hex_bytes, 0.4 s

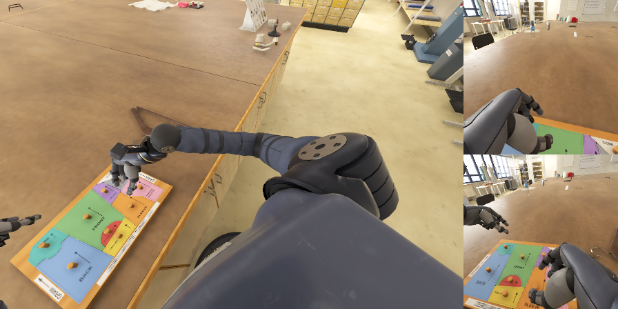R -321 430 181, -32 76 -57, -87 -1 48, 23, tips 15 20 125, 15 73 125, 6 43 74, -10 40 66, -21 39 60. L -543 425 88, -6 81 59, 100 0 9, 24, tips 15 -20 124, 15 -74 126, 7 -43 74, -10 -41 66, -21 -39 59. Base. Camera 594, 0 82 57, 100 0 0

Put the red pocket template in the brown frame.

done
